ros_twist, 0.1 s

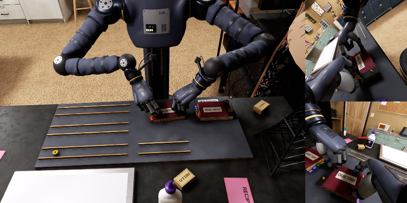R 483 -16 813, 2 44 -90, 99 13 9, 47, tips 16 16 125, 24 78 125, 6 78 125, -10 40 66, -21 39 59. L 495 86 813, 0 0 -100, -22 98 0, 7, tips 22 -37 123, 24 -59 125, 6 -58 124, -9 -40 61, -21 -39 55. Base. Camera 1180 -25 1491, -74 -1 -68, 2 100 -4

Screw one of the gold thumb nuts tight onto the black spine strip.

right_twist: {linear: {x: 0.000, y: 0.000, z: 0.000}, angular: {x: 0.00, y: 0.00, z: 0.00}}
right_gripper: {position: 0.050}
right_thumb: {thumb_x: 0.000, thumb_y: 0.000, thumb_z: 0.000}
right_index: {index_x: 0.000, index_y: 0.000, index_z: 0.000}
right_middle: {middle_x: 0.000, middle_y: 0.000, middle_z: 0.000}
right_ring: {ring_x: 0.000, ring_y: 0.000, ring_z: 0.000}
right_little: {little_x: 0.000, little_y: 0.000, little_z: 0.000}
left_twist: {linear: {x: 0.000, y: 0.000, z: 0.000}, angular: {x: 0.02, y: 0.00, z: -0.62}}
left_gripper: {position: 0.000}
left_thumb: {thumb_x: 0.000, thumb_y: 0.000, thumb_z: 0.000}
left_index: {index_x: 0.000, index_y: 0.000, index_z: 0.000}
left_middle: {middle_x: 0.000, middle_y: 0.000, middle_z: 0.000}
left_ring: {ring_x: 0.000, ring_y: 0.000, ring_z: 0.000}
left_little: {little_x: -0.003, little_y: -0.012, little_z: -0.012}
cmd_vel: {linear: {x: 0.000, y: 0.000}, angular: {z: 0.00}}
